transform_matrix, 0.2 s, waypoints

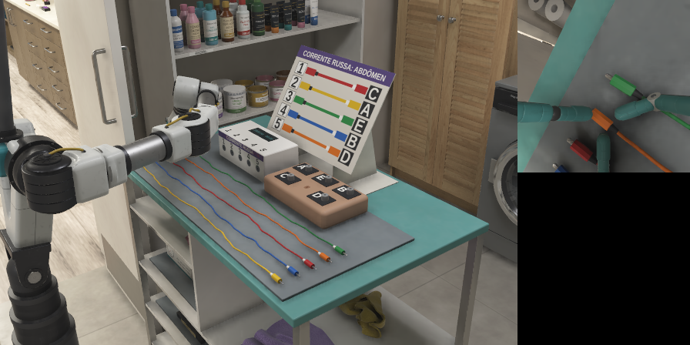R 595 330 -3, 0 42 -91, 0 -91 -42, 29, tips 0 -21 167, 18 10 167, -18 10 167. Base. Camera -175 -1384 832, 49 75 -44, 83 -56 -4
matrix: 1.000 0.001 0.002 0.595 0.000 -0.906 0.424 0.330 0.002 -0.424 -0.906 -0.003; gripper: 0.029; thumb: 0.000 -0.021 0.167; index: 0.018 0.010 0.167; middle: -0.018 0.010 0.167
base: 0.000 0.000 0.000

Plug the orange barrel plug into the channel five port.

matrix: 1.000 0.001 0.002 0.595 0.000 -0.906 0.423 0.329 0.003 -0.423 -0.906 -0.007
